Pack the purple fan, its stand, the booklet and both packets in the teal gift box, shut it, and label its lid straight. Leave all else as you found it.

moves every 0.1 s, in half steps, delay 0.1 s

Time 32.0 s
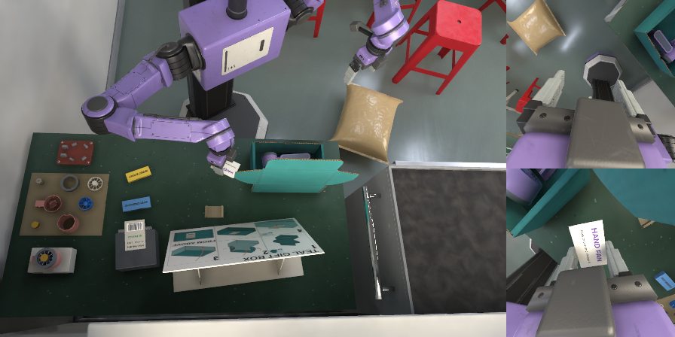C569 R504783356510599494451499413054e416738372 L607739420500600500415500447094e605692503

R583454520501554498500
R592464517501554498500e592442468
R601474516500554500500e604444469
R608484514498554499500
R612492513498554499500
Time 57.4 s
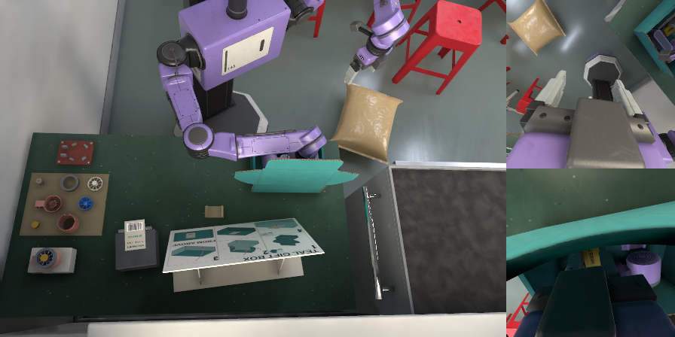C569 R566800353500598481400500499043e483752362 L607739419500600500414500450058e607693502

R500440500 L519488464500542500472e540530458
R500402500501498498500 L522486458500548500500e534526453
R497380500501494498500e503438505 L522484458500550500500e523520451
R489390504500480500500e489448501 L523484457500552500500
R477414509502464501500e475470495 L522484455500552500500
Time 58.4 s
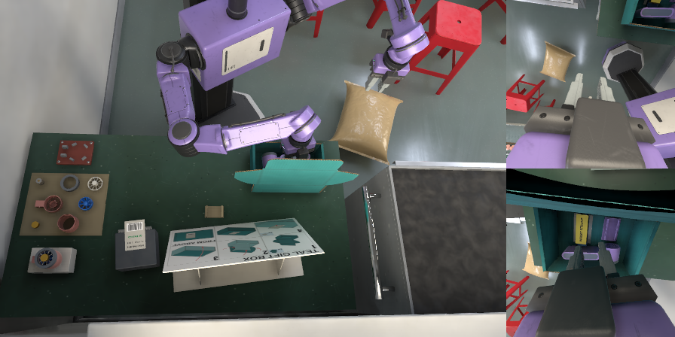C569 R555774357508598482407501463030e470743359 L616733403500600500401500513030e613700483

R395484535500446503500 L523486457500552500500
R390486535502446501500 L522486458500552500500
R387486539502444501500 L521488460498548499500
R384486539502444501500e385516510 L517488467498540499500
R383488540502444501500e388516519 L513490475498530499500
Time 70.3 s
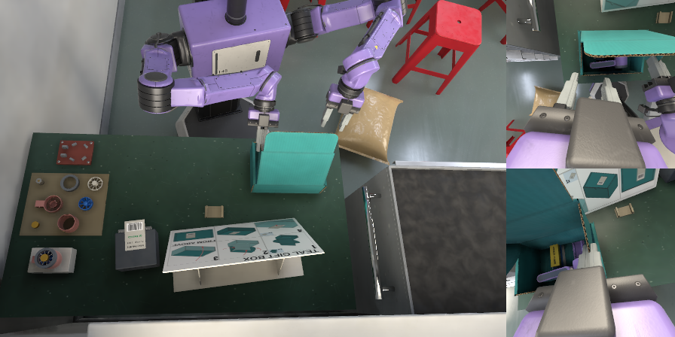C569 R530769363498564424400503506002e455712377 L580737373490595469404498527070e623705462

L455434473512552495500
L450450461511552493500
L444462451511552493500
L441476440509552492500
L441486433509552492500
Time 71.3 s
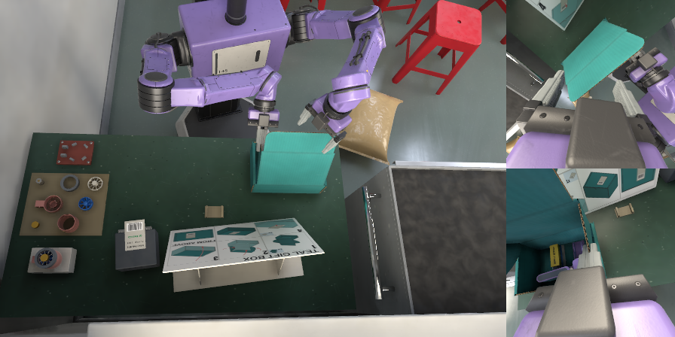C569 R530769363498565424400503506002e455712377 L560725353487599493444499583094e594702428

L466526438503552487500
L470526449503552487500
L475526461502552486500
L482524477500550487500
L488522493500548487500
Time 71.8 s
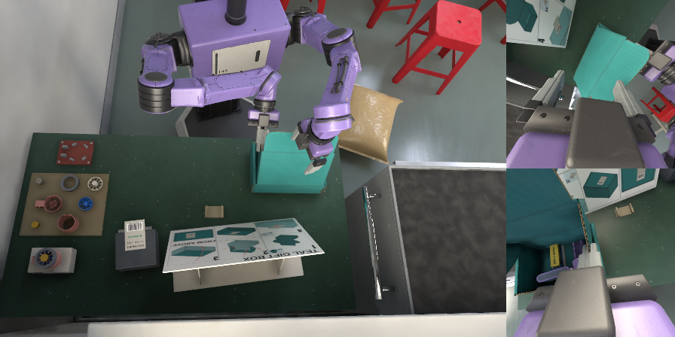C569 R530769363498565424400503505002e455712377 L553730343494600500476499597094e577709417

L494520516501538490500
L498524537499528492500e560492519
L499528554
L501534561
L500544560500502500500
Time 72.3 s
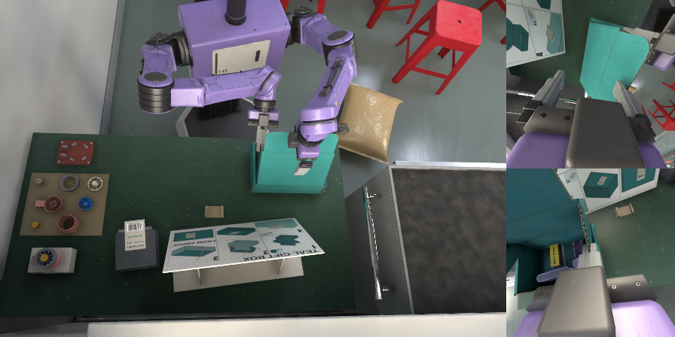C569 R530769363498565424400503505002e455712377 L552735347500600500498500600094e587708420

L500554552
L501564543
L500570531
L500568518e541528503
L501562508
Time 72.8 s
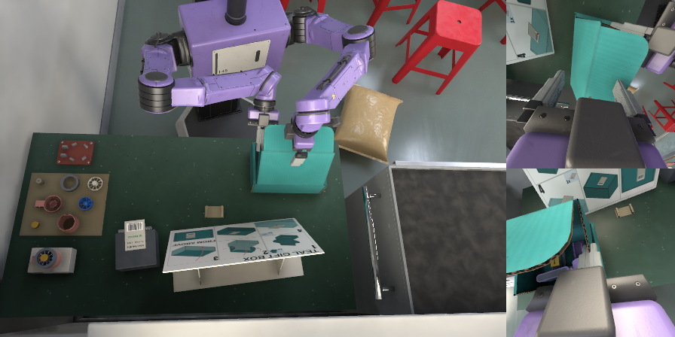C569 R530769363498564423400503505002e456712377 L552746356500600500498500600093e598709424

L502550501
hold
hold
hold
L502502501
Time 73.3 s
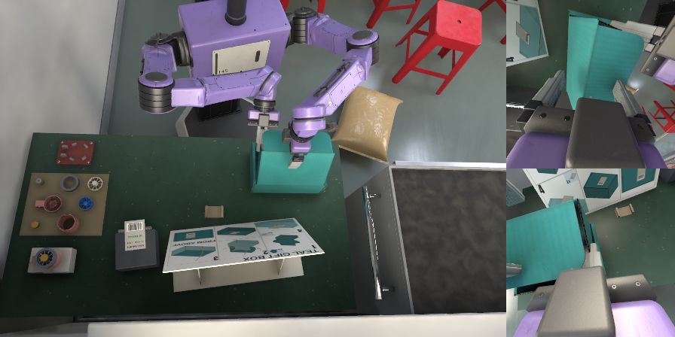C569 R530769363498564423400503505002e455712377 L552752356500600501498499600094e600712423

hold
R500500500500500500512
hold
hold
hold
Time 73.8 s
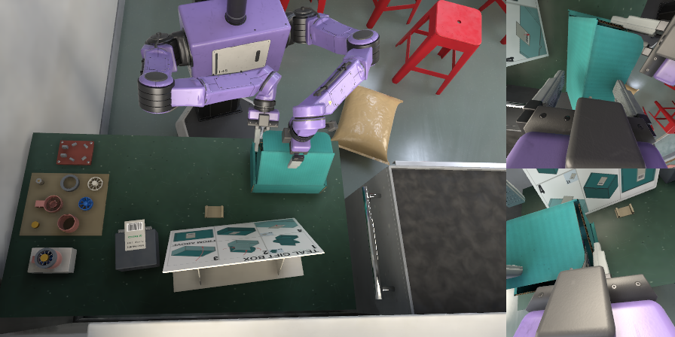C569 R530769363498564423400503505014e455712377 L552752357500600500498500600094e601712423

R502492510
R501478527
R499458548502500501500e505444541
R493440567503498500500e497410573
R470438567507498501500e466404581 L502510501
R435448547514494502500e417434559 L501526506
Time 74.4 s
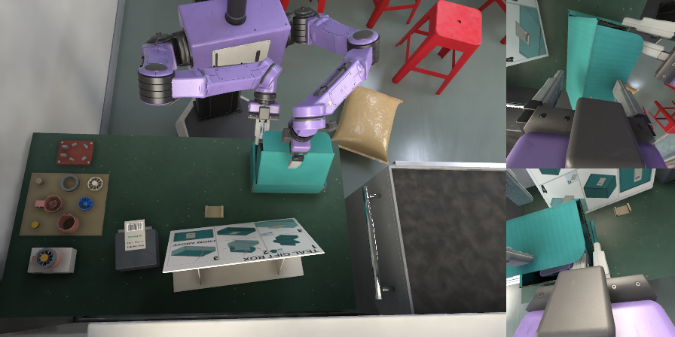C569 R530763370498565424400503505014e455701385 L552752357500600501499499600094e601712423

R404466521520494504500e376480524 L499544510
R388478503526492503500e355518502 L499558510
R397486495523492504516e365534497 L499568510
R417488496520494504500e391536500 L501572511
R443492499e428526502 L501570514
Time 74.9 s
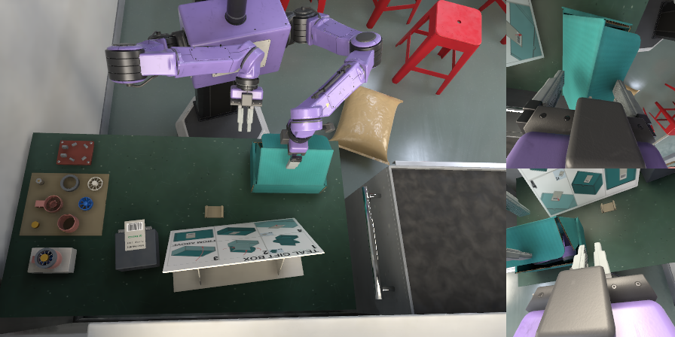C569 R513756374501574433400502500030e431701388 L552761359500600500499500600094e605716423

R467496499 L503566513
R484500497503500503500 L501558511494500501488
L502548510487500500500
L500538513483500499500
L501534514484500500500
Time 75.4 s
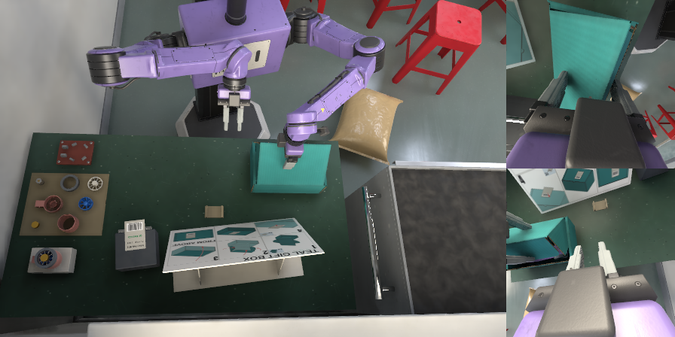C569 R507755374501577436400500499030e426703389 L552772361500600496499504600083e610720425

L501530514487500500500
R501500498 L500530513492500501500
L501528511494500501500
L499528510
L501522508e508514499
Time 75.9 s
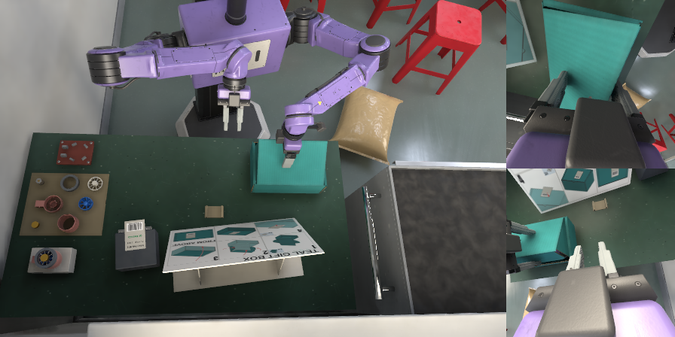C569 R507755374501577436400500499030e426703389 L552777364500599487499513599083e614722428

hold
L502512501
hold
hold
hold
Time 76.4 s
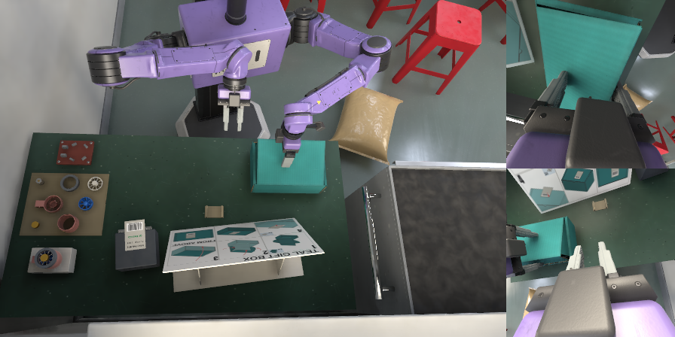C569 R507755374501577436400500499030e426703389 L552778365500599486499514599083e615723428

hold
hold
hold
R500500497
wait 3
L500494500508500499511
L500484503511500499500
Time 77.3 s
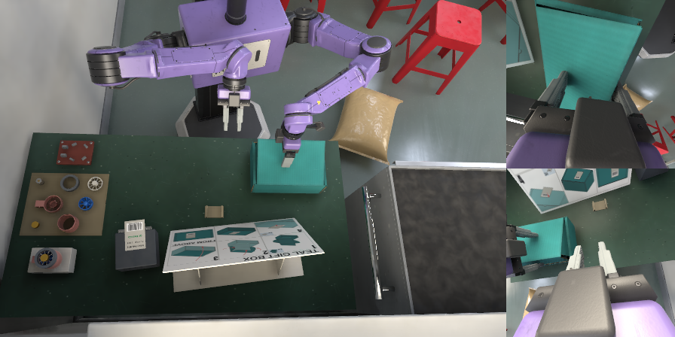C569 R507755374501577436400500499030e426703389 L552779365500599487499513599094e615723428

R501500498 L501476511516500500500
L499476523517500501500
L499492526517500501500
L501508524516500500500
L499526517
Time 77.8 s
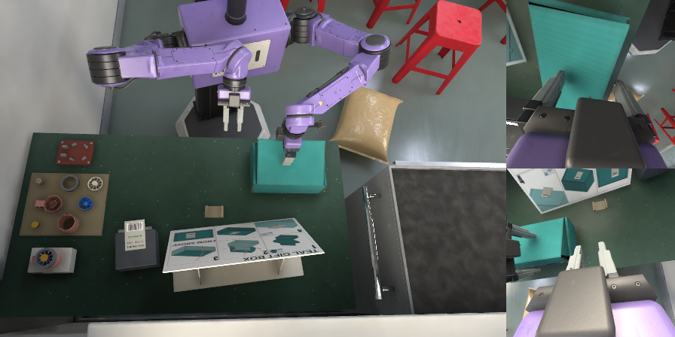C569 R507755374501577436400500499030e426703389 L552776368500600497499503600094e613721427

L500532513
L499536510
L499536507e507522495
L499532504
L500526503
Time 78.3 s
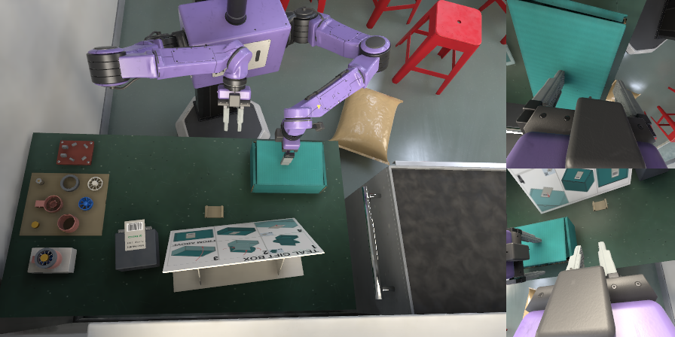C569 R507755374501577436400500499030e426703389 L552782370500600499499501600094e614723427

hold
L500506500
L500480500
L499452494
L500424469
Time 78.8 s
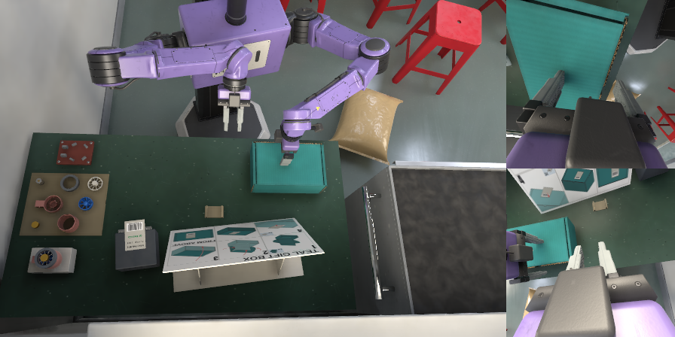C569 R507755374501577436400500499030e426703389 L552781370500600500499500600094e614723427

L500410440e459468481
L502414413e443476465
L502424400500500500460e435486456
L502442410500500500460e438492459
L502458429500500500460
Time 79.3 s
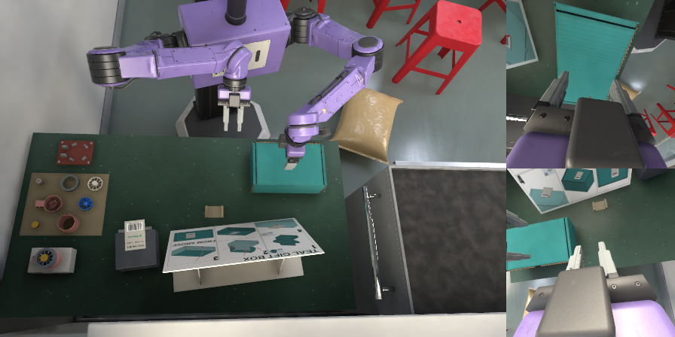C569 R507755374501577436400500499030e426703389 L552765355500600500499500600054e604718421

L500474456500500500460
L501488477497500500461
hold
hold
hold
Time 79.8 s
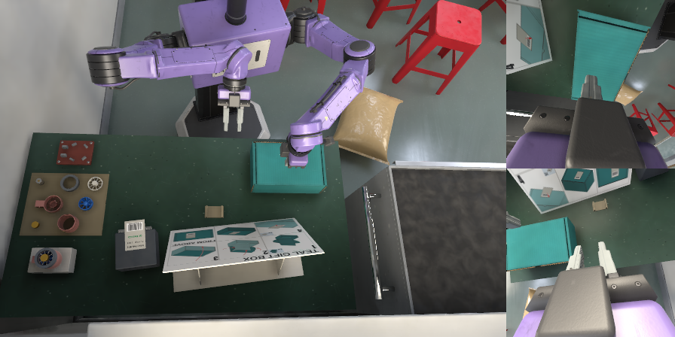C569 R507755374501577436400500499030e426703389 L553762350500600500499500600000e600718419

L500500500500500500500
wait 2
R500502500501500498500
R502508504507498498500
R502518510515496497500
R506530521528492495500
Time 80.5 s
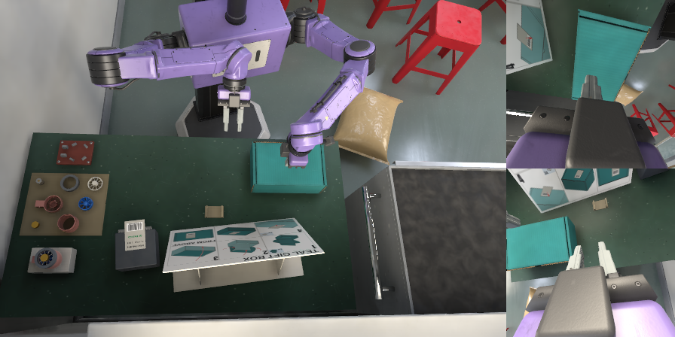C569 R507756374502578438400501498030e425704388 L553762350500600500499500600000e600718419

R511542530540488489500e473534485
R517552543553484484500e463546482
R523554553563480474500e453558482
R530550564572478467500e446572481
R542536569577476455500e436584483
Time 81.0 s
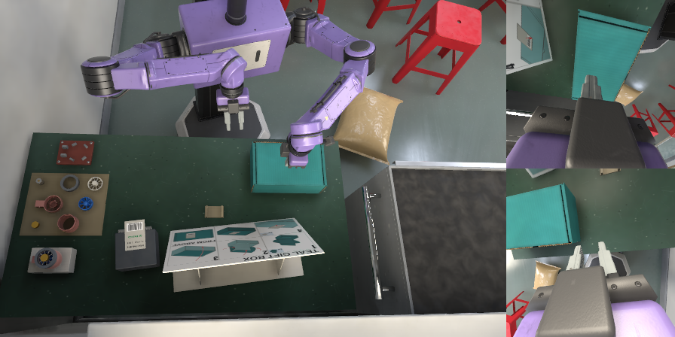C569 R511766382517593468402514490030e419713385 L553762350500600500499500600000e600718419

R550518568580474442500e430594491
R558492556577478426500e423600501
R560466534572486414500e418602515
R556442502564498402500 L499500502
R545424459553512396500
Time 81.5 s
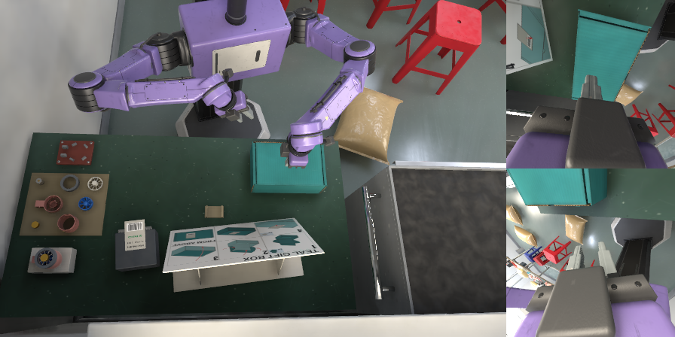C569 R521765392560578518421561497030e405731385 L552762350500600500499500600000e600718419

R526416412540530393500
R499420364526550397500
R463434323513570407500
R422458291504588420500
R379488274496602439500
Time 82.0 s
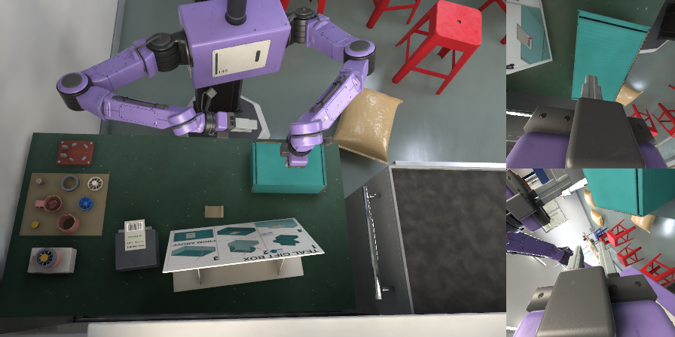C569 R521750368598521502480595525030e389747398 L552762350500600500499500600000e600718419

R338520273492612460500
R303548286491618480500
R277572314491616498500
R262586345494612513500
R255594381497604526500
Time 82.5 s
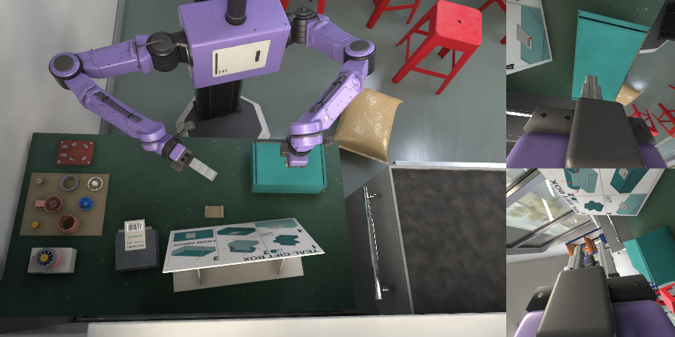C569 R485758329575503434514597521030e380749419 L552762350500600500499500600000e600718419

R262592416502596533500
R279584446505584535500
R306572471507572535500
R338558488510558532500
R374544499509544526500
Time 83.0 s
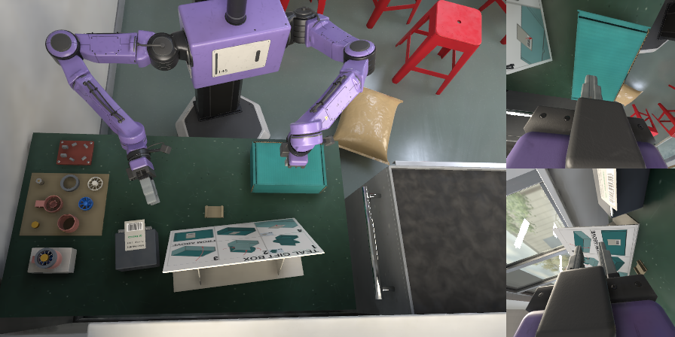C569 R444773317528516405503598518030e378744433 L552762350500600500499500600000e600718419

R414530504507530519500
R449516502504518511500
hold
hold
hold
